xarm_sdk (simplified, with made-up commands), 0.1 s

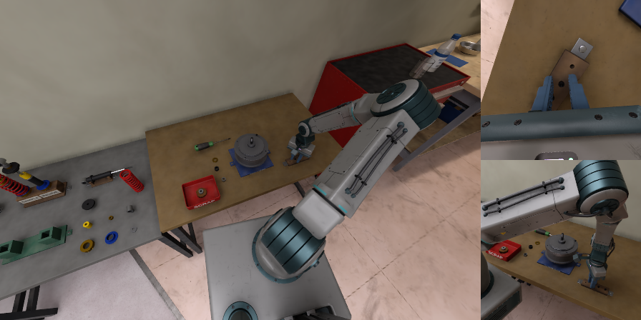R 462 -253 24, 0 1 -100, 72 70 1, 22. Base. Head -12 55. Camera -7 135 797, 55 -12 -82, -22 -98 0
arm.set_servo_cartesian([461.7, -253.0, 24.2, 179.4, -0.4, 134.3])
arm.set_gripper_position(168)
base.move(0.0, 0.0, 0.0)
head.move(-12.5, 55.5)

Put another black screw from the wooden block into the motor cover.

arm.set_servo_cartesian([461.8, -253.1, 24.1, 179.4, -0.3, 134.3])
arm.set_gripper_position(0)
head.move(-12.4, 55.5)
